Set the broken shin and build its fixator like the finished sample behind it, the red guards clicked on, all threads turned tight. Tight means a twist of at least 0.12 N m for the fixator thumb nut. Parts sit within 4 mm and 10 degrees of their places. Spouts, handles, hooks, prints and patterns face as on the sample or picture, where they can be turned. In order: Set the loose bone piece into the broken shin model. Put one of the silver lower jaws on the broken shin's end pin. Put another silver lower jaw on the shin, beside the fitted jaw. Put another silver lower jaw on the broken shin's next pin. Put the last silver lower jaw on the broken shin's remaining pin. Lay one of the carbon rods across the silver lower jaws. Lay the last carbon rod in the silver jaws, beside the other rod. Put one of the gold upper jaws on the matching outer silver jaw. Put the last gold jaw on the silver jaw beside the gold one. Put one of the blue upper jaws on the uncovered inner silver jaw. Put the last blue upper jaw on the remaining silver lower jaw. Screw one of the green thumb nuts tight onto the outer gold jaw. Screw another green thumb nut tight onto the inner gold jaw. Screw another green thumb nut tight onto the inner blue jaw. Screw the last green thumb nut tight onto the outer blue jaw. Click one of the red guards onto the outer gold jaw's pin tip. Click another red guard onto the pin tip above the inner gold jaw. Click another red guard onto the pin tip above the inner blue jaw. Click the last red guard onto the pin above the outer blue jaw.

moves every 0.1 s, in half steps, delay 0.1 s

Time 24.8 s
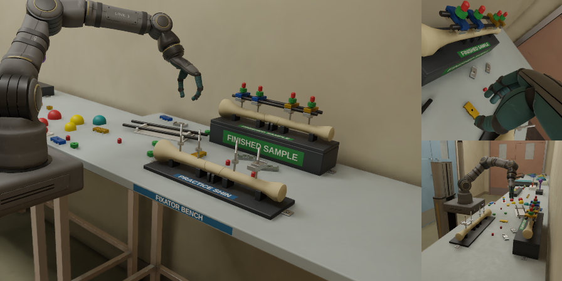C518 R485565549500600500587500450030t512518604i520561605m505560605e389514529

hold
hold
hold
hold
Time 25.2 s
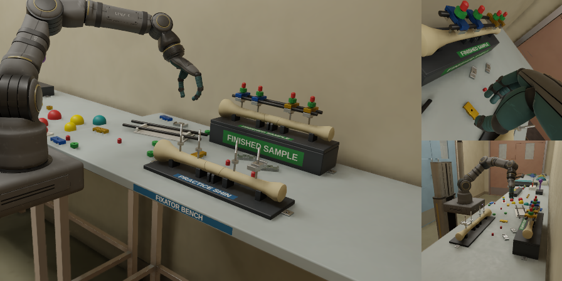C518 R486564548500600500587500450030t512518604i520561605m505560605e389514529

R512498496500498500500t501496500i500504500m500504500
R527500490500494500500t501490500i500510500m500510500
R552516480500486500500t500485500i500515500m500515500
R572534473500482500500i500512500m500512500
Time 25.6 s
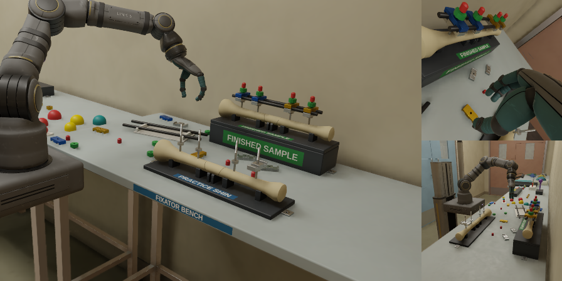C518 R488564547500600500588500452043t513512605i520567606m505567605e391514529

R588552467500478500500t500492500
R593560465500476500500
R596566465501474498500m500501500
R596568465501476498500
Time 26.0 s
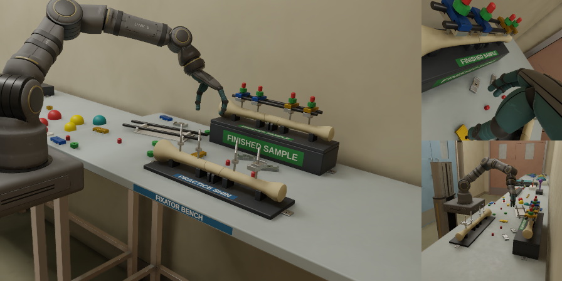C518 R504574542499600499594501465062t513501605i520576606m505576605e402515528

R593570465501476498500
R591570466501476498500
R587572468501478498500
R580570471501480498500
